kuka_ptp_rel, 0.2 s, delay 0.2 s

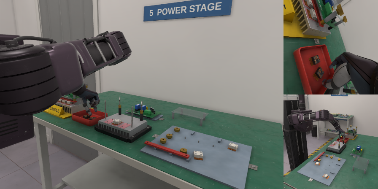R joints 102 -11 -113 94 60 -81 85, 459 147 48, 13 -35 -93, 93 36 0, 22, tips 13 15 105, 13 63 105, 5 36 62, -8 35 55, -18 33 50. Torso joints 564. Base. Camera -59 -476 324, 80 55 -24, 57 -82 2

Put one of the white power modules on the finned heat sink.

PTP_REL {A1 6.02, A2 5.89, A3 0.65, A4 5.73, A5 4.02, A6 2.53, A7 -0.58}
GRIP(22.2)
